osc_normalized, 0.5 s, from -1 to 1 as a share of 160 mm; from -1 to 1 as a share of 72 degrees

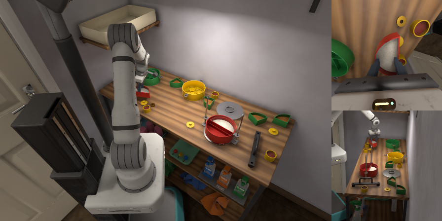R 19 574 87, -21 6 -98, -25 -97 0, 41. Base. Camera 236 -379 810, -5 72 -70, 100 0 -7

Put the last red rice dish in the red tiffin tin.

[0.463, -0.566, 0.099, -0.003, -0.002, 0.380, 0.21, 0.000, 0.000, 0.000]
